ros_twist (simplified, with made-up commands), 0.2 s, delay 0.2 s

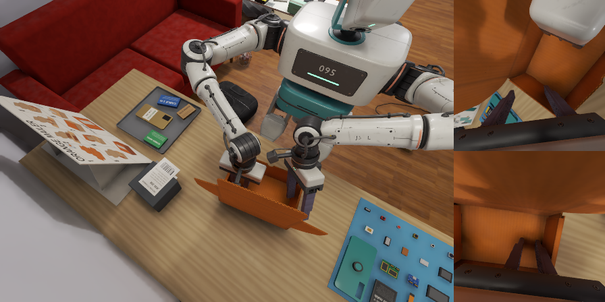R 499 -79 15, 0 0 -100, 13 -99 0, 30. L 485 111 75, 33 30 -89, -63 -63 -45, 79. Base. Camera 741 20 735, -40 -25 -88, -53 85 0

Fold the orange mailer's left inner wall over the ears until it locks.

right_twist: {linear: {x: 0.000, y: 0.000, z: 0.000}, angular: {x: 0.00, y: 0.00, z: 0.00}}
right_gripper: {position: 0.030}
left_twist: {linear: {x: -0.001, y: -0.012, z: -0.034}, angular: {x: 0.17, y: -0.08, z: -0.51}}
left_gripper: {position: 0.075}
cmd_vel: {linear: {x: 0.000, y: 0.000}, angular: {z: 0.00}}
